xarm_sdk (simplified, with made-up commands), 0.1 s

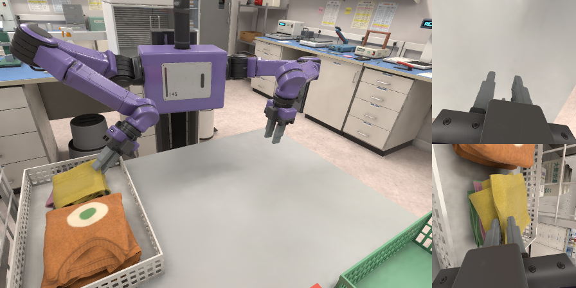R 403 -341 870, 32 -72 -62, 25 -57 78, 14. L 449 217 916, -7 -6 -100, -98 -16 8, 30. Base. Camera 1072 -247 1319, -80 32 -51, 35 94 5
right.set_servo_cartesian([403.2, -341.0, 869.8, 128.4, -0.2, 23.9])
right.set_gripper_position(124)
left.set_servo_cartesian([448.6, 216.5, 916.3, 175.7, -3.0, -80.5])
left.set_gripper_position(271)
base.move(0.0, 0.0, 0.0)

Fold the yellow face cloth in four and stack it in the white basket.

right.set_servo_cartesian([398.0, -327.4, 882.9, 129.7, 0.2, 23.4])
right.set_gripper_position(196)
left.set_servo_cartesian([448.6, 216.7, 916.2, 175.7, -3.1, -80.5])
